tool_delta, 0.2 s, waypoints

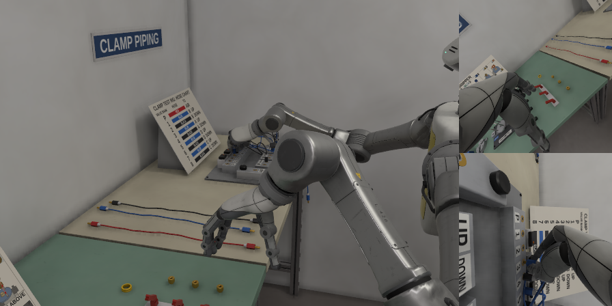R 14 541 1659, -24 69 68, -96 -6 -27, 0, tips 17 38 133, 17 60 135, 7 49 68, -11 46 60. L 24 417 678, 0 100 0, 89 0 -45, 104, tips 9 10 133, 25 -112 135, 7 -113 135, -11 -113 131. Base. Camera 1469, 0 32 95, 100 1 0

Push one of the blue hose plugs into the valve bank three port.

R503500504500500500499t505535484i507468483m500500500r500500500 L500500500 B500500500
